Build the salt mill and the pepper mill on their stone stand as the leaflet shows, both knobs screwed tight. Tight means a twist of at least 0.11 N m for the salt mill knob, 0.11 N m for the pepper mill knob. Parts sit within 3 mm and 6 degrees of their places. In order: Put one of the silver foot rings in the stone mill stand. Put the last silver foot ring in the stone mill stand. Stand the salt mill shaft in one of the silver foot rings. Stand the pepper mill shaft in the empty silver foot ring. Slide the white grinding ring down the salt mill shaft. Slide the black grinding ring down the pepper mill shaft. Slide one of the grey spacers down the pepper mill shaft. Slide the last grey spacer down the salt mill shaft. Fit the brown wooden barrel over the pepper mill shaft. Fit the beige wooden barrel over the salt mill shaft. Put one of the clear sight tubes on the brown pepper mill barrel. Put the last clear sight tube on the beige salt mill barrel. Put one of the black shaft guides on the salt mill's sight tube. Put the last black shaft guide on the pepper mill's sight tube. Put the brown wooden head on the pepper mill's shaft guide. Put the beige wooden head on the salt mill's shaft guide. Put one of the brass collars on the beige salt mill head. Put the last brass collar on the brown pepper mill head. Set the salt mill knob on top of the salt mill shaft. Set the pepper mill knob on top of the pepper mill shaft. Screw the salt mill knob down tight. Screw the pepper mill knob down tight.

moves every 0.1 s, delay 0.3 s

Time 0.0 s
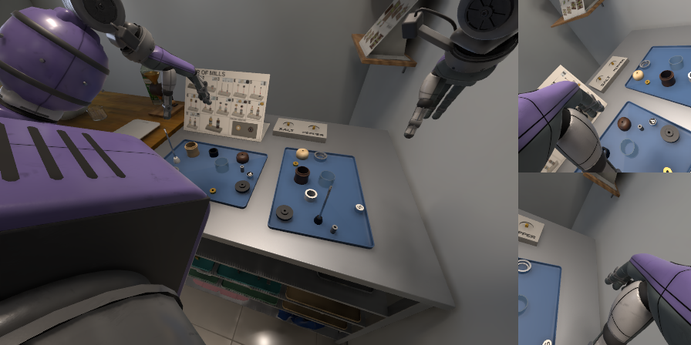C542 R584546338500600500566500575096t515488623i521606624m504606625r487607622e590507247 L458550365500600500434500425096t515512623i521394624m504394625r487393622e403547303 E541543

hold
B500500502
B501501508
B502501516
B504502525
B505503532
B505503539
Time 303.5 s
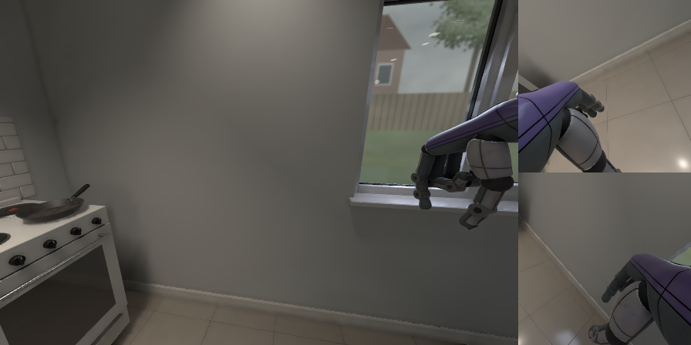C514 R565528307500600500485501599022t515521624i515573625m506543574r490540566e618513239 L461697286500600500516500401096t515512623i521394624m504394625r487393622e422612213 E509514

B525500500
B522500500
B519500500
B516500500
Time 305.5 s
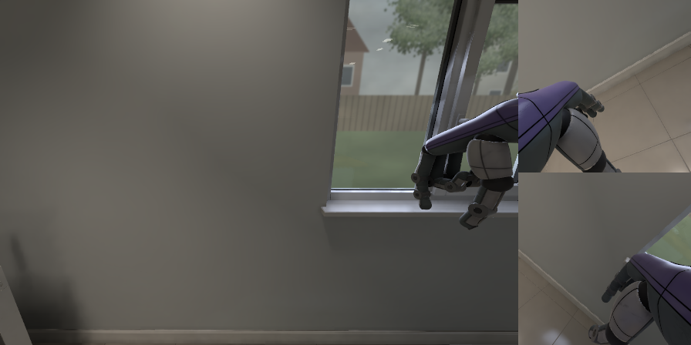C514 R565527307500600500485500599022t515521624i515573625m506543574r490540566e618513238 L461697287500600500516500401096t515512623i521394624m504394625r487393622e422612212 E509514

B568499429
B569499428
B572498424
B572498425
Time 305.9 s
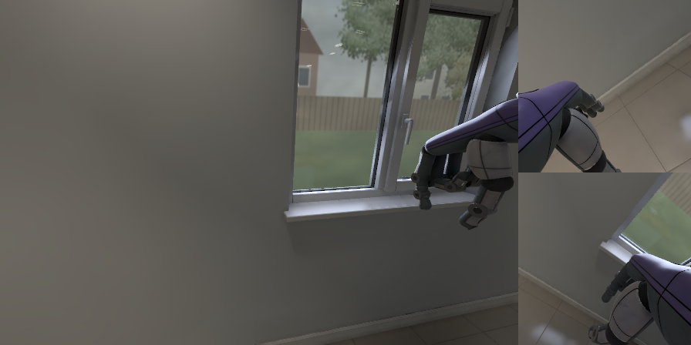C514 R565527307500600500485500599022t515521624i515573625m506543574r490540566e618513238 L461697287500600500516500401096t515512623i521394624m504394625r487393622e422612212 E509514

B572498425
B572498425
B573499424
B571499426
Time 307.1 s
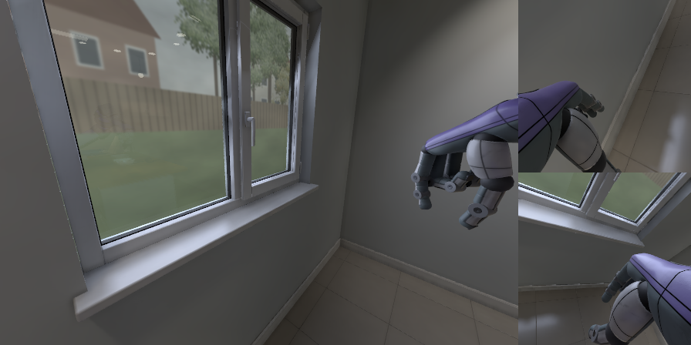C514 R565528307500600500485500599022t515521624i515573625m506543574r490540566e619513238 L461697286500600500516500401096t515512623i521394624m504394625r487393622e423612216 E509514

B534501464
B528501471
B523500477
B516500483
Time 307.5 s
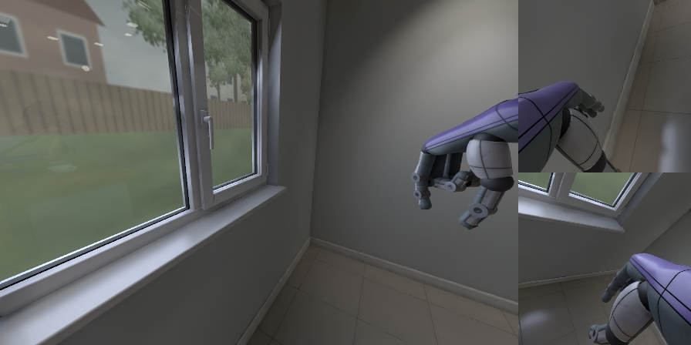C514 R565528307500600500485500599022t515521624i515573625m506543574r490540566e618513237 L461697286500600500516500401096t515512623i521394624m504394625r487393622e422612211 E509514

B509500490
hold
hold
hold
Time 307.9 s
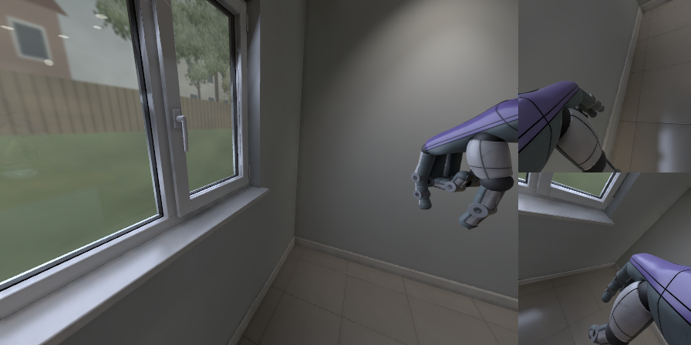C514 R565528307500600499485501599022t515521624i515573625m506543574r490540566e618513237 L461697286500600500516500401096t515512623i521394624m504394625r487393622e422612211 E509514

hold
hold
E495505
E477523
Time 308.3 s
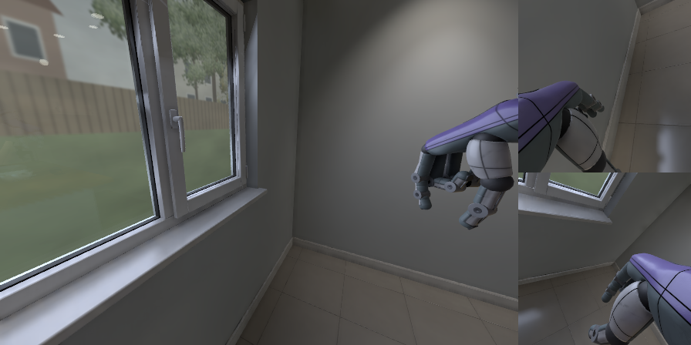C514 R565527307500600500485500599022t515521624i515573625m506543574r490540566e618513238 L461697286500600500516500401096t515512623i521394624m504394625r487393622e422612211 E509514

E455545
E443558
E451549
hold
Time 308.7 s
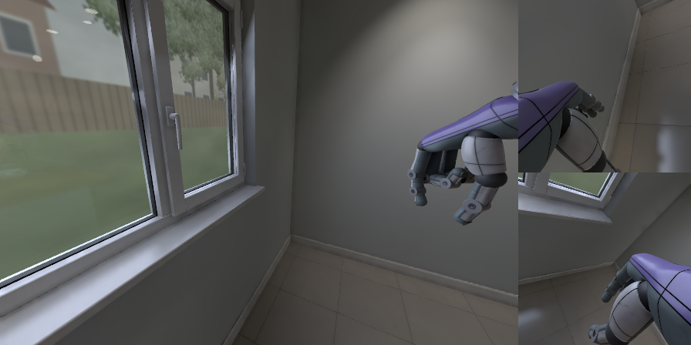C517 R561526310500600500480500598022t515521624i515573625m506543574r490540566e617512243 L458696284500600500520500402096t515512623i521394624m504394625r487393622e423611207 E506517

hold
hold
hold
hold
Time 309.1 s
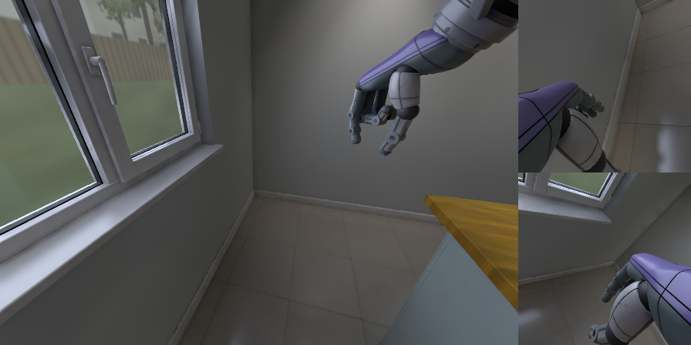C528 R544522320501600500462500592022t515521624i515573625m506543574r490540566e612507265 L448691275500600500538500408096t515512623i521394624m504394625r487393622e427606193 E495528

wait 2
B501500500
B504499499
B510498498
B516498497
B521497496
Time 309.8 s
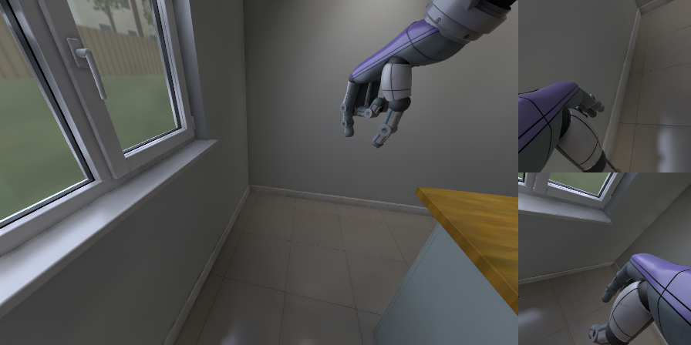C528 R543521320501600500461500592022t515521624i515573625m506543574r490540566e611507266 L447691275500600500539500408096t515512623i521394624m504394625r487393622e428606193 E494529

B525496495
B530495494
B535495493
B540494492
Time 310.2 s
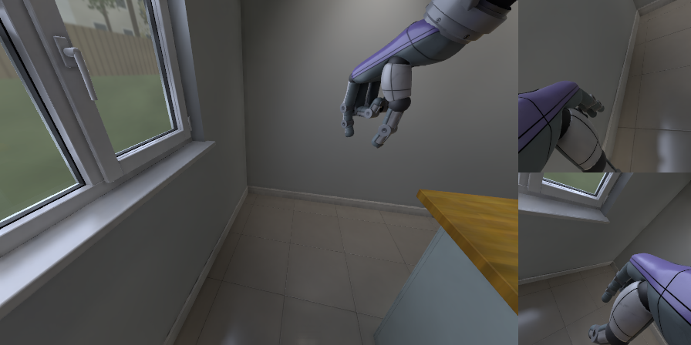C528 R543521320501600500461500592022t515521624i515573625m506543574r490540566e611507266 L447691275500600500539500408096t515512623i521394624m504394625r487393622e428606193 E494529

B544494492
B547493491
B552492490
B555491489
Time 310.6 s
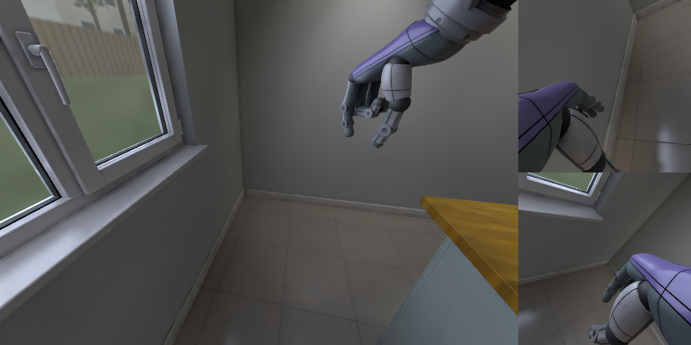C528 R543521320501600500461500592022t515521624i515573625m506543574r490540566e611507266 L447691275500600500539500408096t515512623i521394624m504394625r487393622e428606192 E494529

B559491488
B561491488
B564490488
B566490487
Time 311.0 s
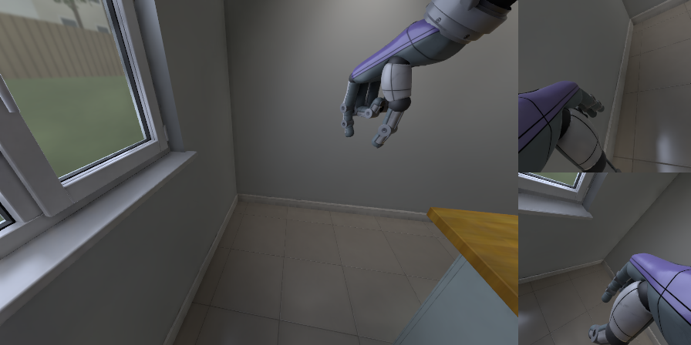C528 R543521320501600500461500592022t515521624i515573625m506543574r490540566e611507266 L447691275500600500539500408096t515512623i521394624m504394625r487393622e427606192 E494529

B570489486
B570489486
B572488486
B573488486
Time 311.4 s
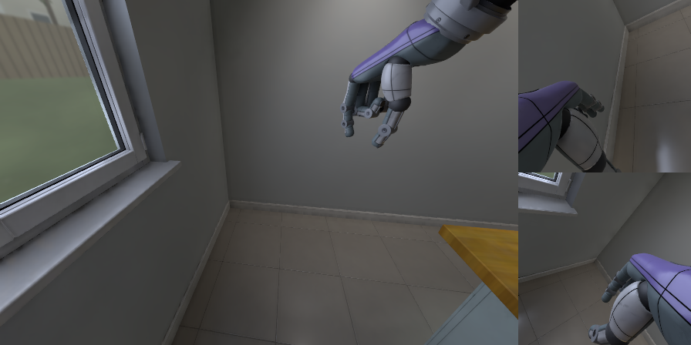C528 R543521320501600500461500592022t515521624i515573625m506543574r490540566e611507266 L447691275500600500539500408096t515512623i521394624m504394625r487393622e428606193 E494529

B573489486
B573489486
B574488485
B573488485
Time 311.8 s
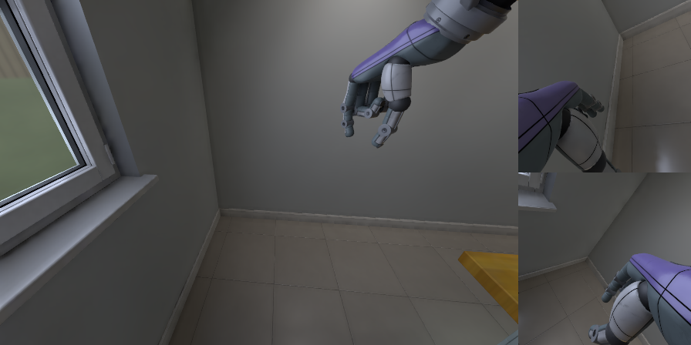C528 R543521320500600500461500592022t515521624i515573625m506543574r490540566e611507266 L447691275500600500539500408096t515512623i521394624m504394625r487393622e427606192 E494529

B573489486
B572489486
B572489486
B571489486
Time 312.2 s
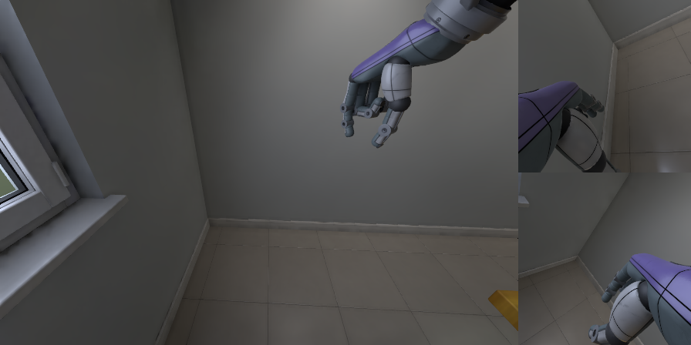C528 R543521320500600500461500592022t515521624i515573625m506543574r490540566e611507265 L447691275500600500539500408096t515512623i521394624m504394625r487393622e427606192 E494529

B568489487
B564490488
B561490488
B559491488
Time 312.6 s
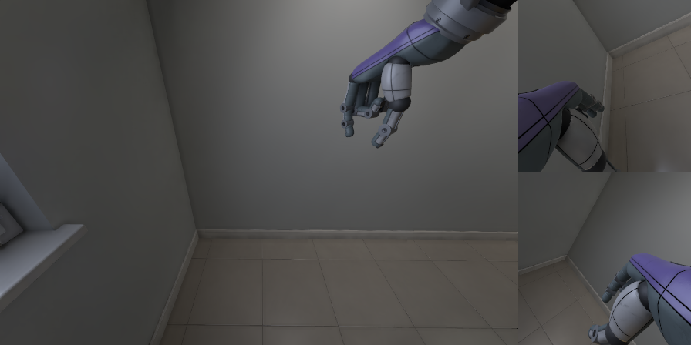C528 R543521320501600500461501592022t515521624i515573625m506543574r490540566e611507265 L447691275500600500539500408096t515512623i521394624m504394625r487393622e428606192 E494529

B555492489
B553492490
B548492491
B544493491
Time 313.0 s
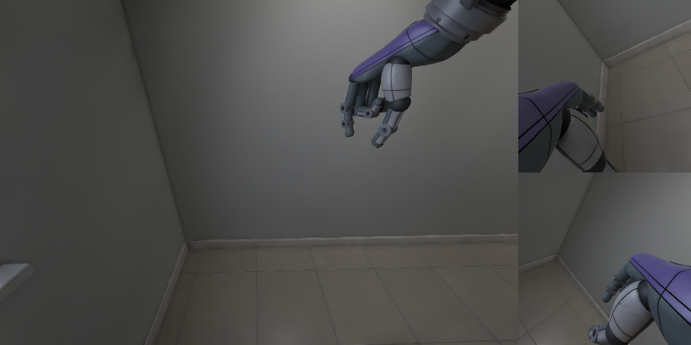C528 R543521320500600500461501592022t515521624i515573625m506543574r490540566e611507263 L447691275500600500539500408096t515512623i521394624m504394625r487393622e427606189 E494529

B539494492
B536495493
B530496494
B526496495
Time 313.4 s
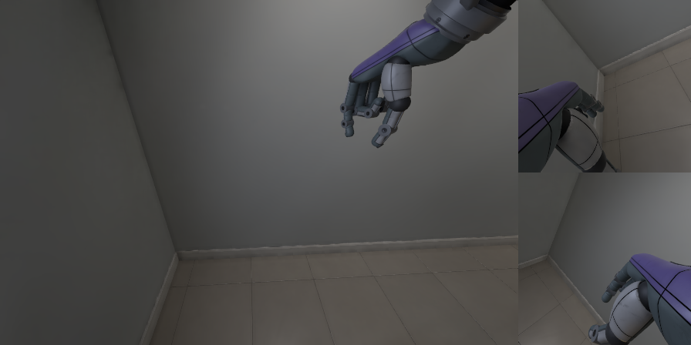C528 R543521320500600500461501592022t515521624i515573625m506543574r490540566e611507264 L447691275500600500539500408096t515512623i521394624m504394625r487393622e427606190 E494529

B521497496
B516498497
B511498498
B506499499
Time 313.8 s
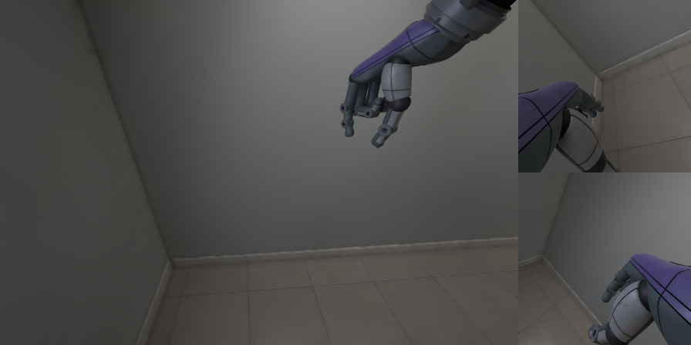C528 R543521320500600500461501592022t515521624i515573625m506543574r490540566e611507266 L447691275500600500539500408096t515512623i521394624m504394625r487393622e427606192 E494529

B503500498
B505500494
B511500487
B519500480
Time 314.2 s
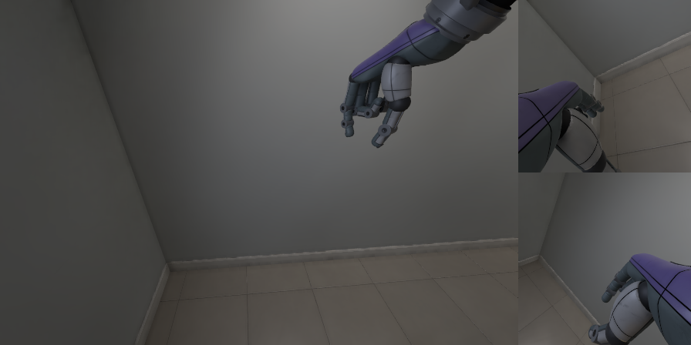C528 R543521320500600500461501592022t515521624i515573625m506543574r490540566e611507266 L447691275500600500539500408096t515512623i521394624m504394625r487393622e427606192 E494529

B526501473
B532500467
B537500461
B543500454
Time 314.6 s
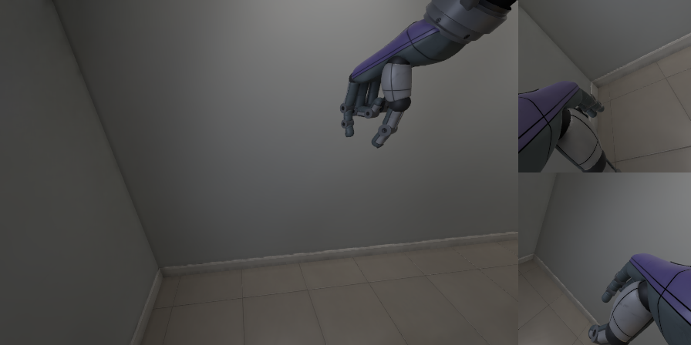C528 R543521320500600500461500592022t515521624i515573625m506543574r490540566e611507266 L447691275500600500539500408096t515512623i521394624m504394625r487393622e428606191 E494529

B547500449
B552499444
B557499439
B560498436
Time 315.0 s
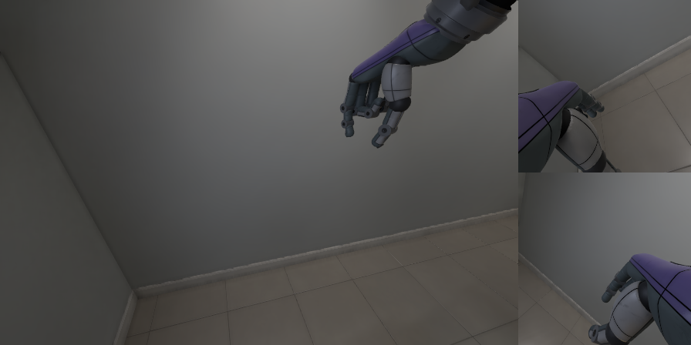C528 R543521320500600500461500592022t515521624i515573625m506543574r490540566e611507266 L447691275500600500539500408096t515512623i521394624m504394625r487393622e428606193 E494529

B563498433
B567498429
B568498426
B571497424
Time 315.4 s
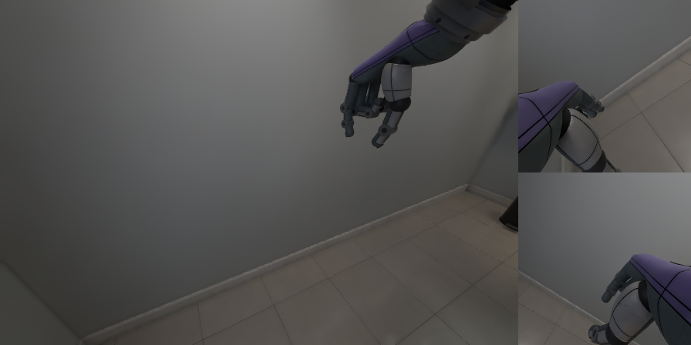C528 R543521320501600500461500592022t515521624i515573625m506543574r490540566e611507266 L447691275500600500539500408096t515512623i521394624m504394625r487393622e428606193 E494529

B572497423
B573497421
B573497421
B574497421
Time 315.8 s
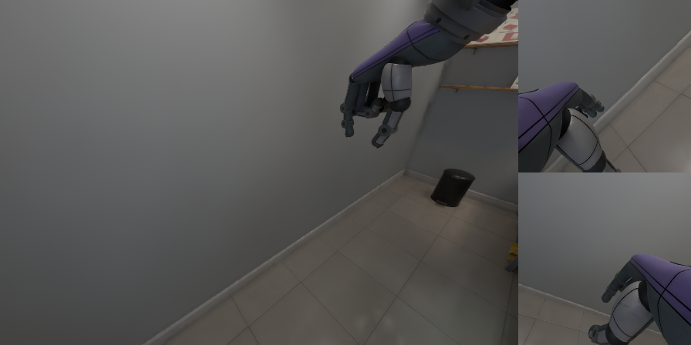C528 R543521320501600500461500592022t515521624i515573625m506543574r490540566e612507266 L447691275500600500539500408096t515512623i521394624m504394625r487393622e428606193 E494529

B574497421
B571498424
B569498426
B566498428
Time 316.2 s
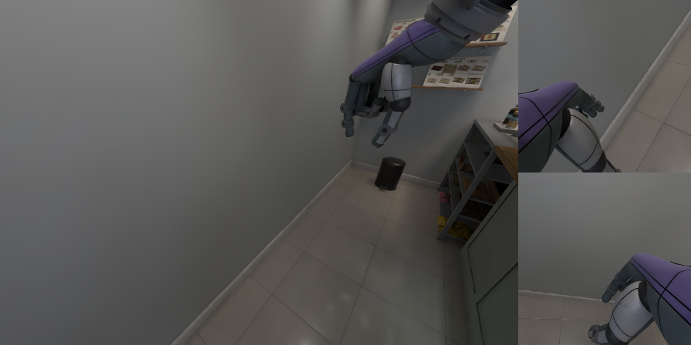C528 R543521320501600500461500592022t515521624i515573625m506543574r490540566e612507265 L448691275500600500539500408096t515512623i521394624m504394625r487393622e428606192 E494529

B563498432
B561498435
B556499440
B551499445
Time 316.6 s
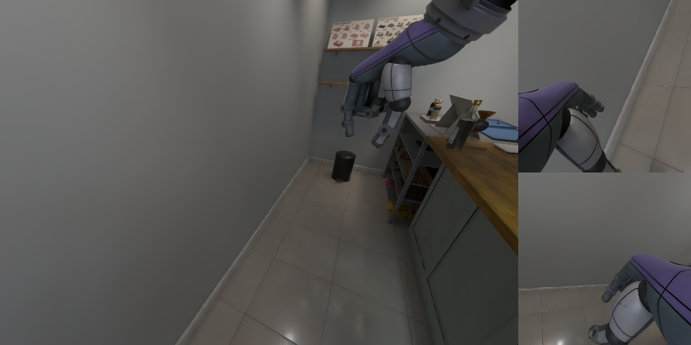C528 R543521320501600500461500592022t515521624i515573625m506543574r490540566e610507265 L448691275500600500539500408096t515512623i521394624m504394625r487393622e429606187 E494529

B547500449
B542500454
B537500460
B530500468
